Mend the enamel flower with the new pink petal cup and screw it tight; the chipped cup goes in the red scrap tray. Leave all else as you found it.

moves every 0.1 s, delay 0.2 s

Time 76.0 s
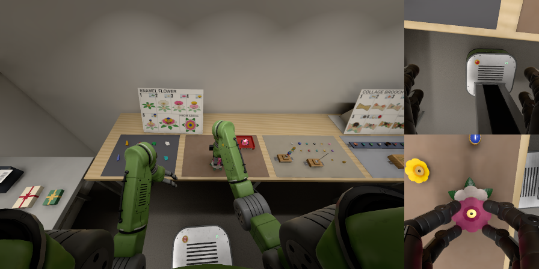C550 R521665345500600500497500400026t519480646i518522647m482521647r482479647e539624274 L448655311500600500600500504126t518574647i518426647m482426647r482574647e446616238

R500503499
R500506500
R500507500
R500507499
R500506499
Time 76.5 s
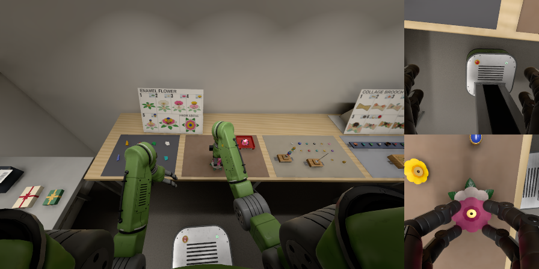C550 R521667346500600500497500400026t519480646i518522647m482521647r482479647e539625274 L448655311500600500600500504126t518574647i518426647m482426647r482574647e446616238

R501506499
R500504499
R500504499
R500504499
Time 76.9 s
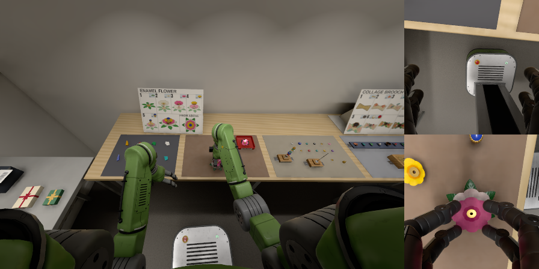C550 R521670346500600500497500400026t519480646i518522647m482521647r482479647e539627273 L448655311500600500600500504126t518574647i518426647m482426647r482574647e446616238

R500505499
R500505499
R501505499
R501503499
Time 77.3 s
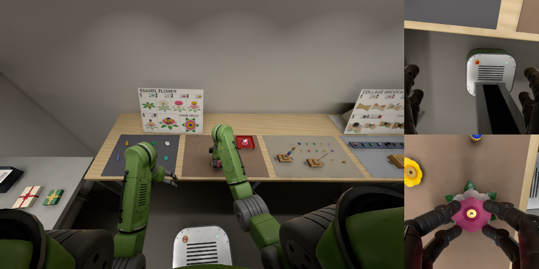C550 R521672346500600500497500400026t519480646i518522647m482521647r482479647e539628273 L448655311500600500600500504126t518574647i518426647m482426647r482574647e446616238

R500502499
hold
hold
hold
Rt500504499i500492498m500492498r500508498
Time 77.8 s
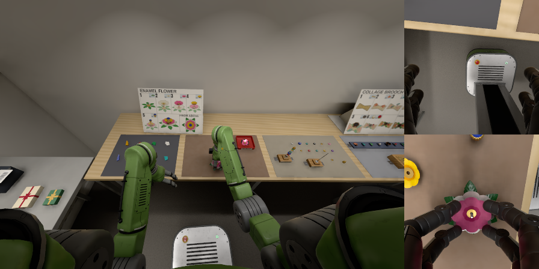C550 R521673346500600500497500400026t519480646i518522647m482521647r482479647e539628273 L448655311500600500600500504126t518574647i518426647m482426647r482574647e446616238

Rt500499500i500498499m500498499r500502499
Rt500494500i500504500m500504500r500496500
Rt500492500i500506500m500507500r500494500
Rt499492500i500507500m500508500r500493500
Rt499496500m500505500
Rt500499500i500502500m500502500r500498500
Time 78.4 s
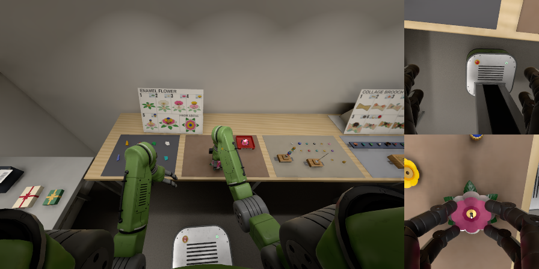C550 R521673346500600500497500400036t519474647i518526646m482525646r482475647e539628273 L448655311500600500600500504126t518574647i518426647m482426647r482574647e446616238

Rt500501500
R501496499t500505500i500495500m500495500r500505500
R500491499
R503487503t500505500r500505500
